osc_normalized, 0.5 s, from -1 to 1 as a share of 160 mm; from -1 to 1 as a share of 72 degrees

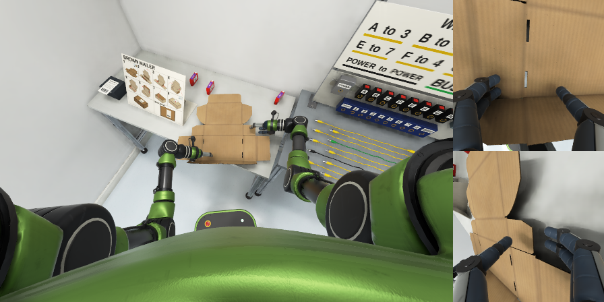R 607 -224 844, 37 53 -77, 1 -82 -57, 52, tips 0 -35 145, 12 34 146, -12 34 146. L 485 100 804, 28 -25 -93, -19 -96 20, 90, tips 0 54 145, 12 -53 147, -12 -53 147. Base. Camera 94 -6 1678, 42 -4 -91, -8 -100 0

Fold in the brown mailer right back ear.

[0.041, 0.060, -0.095, 0.013, -0.007, -0.021, 0.34, 0.000, 0.033, 0.000, 0.000, -0.033, 0.000, 0.000, -0.034, 0.004, 0.006, 0.003, -0.025, -0.026, -0.011, 0.000, -0.44, 0.000, 0.000, 0.000, 0.000, 0.000, 0.000, 0.000, 0.000, 0.000, 0.000, 0.000, 0.000]
